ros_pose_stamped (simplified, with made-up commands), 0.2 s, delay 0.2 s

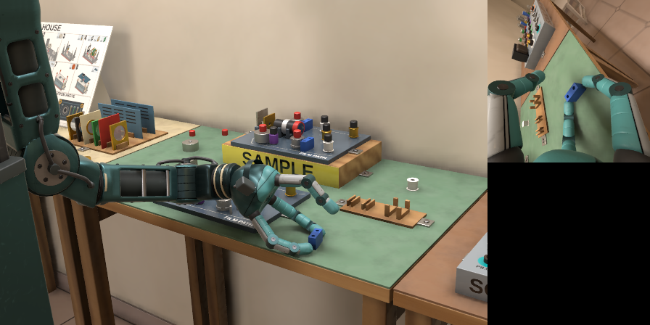R 275 -363 26, -6 -87 -49, 3 49 -87, 62, tips 0 -51 152, 29 17 153, -28 16 153. Base. Camera -588 -613 480, 86 37 -35, 37 -93 -6
pose: {position: {x: 0.2752, y: -0.3633, z: 0.0262}, orientation: {x: -0.028, y: -0.863, z: 0.504, w: 0.020}}
gripper: {position: 0.0616}
thumb: {thumb_x: 0.0000, thumb_y: -0.0514, thumb_z: 0.1522}
index: {index_x: 0.0289, index_y: 0.0167, index_z: 0.1526}
middle: {middle_x: -0.0282, middle_y: 0.0163, middle_z: 0.1525}
base: {forward: 0.0000, left: 0.0000, turn_left: 0.000}

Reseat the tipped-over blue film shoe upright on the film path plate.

pose: {position: {x: 0.2748, y: -0.3684, z: 0.0286}, orientation: {x: -0.030, y: -0.924, z: 0.380, w: 0.015}}
gripper: {position: 0.0581}
thumb: {thumb_x: 0.0000, thumb_y: -0.0524, thumb_z: 0.1522}
index: {index_x: 0.0268, index_y: 0.0156, index_z: 0.1535}
middle: {middle_x: -0.0257, middle_y: 0.0148, middle_z: 0.1535}
base: {forward: 0.0002, left: 0.0000, turn_left: 0.000}
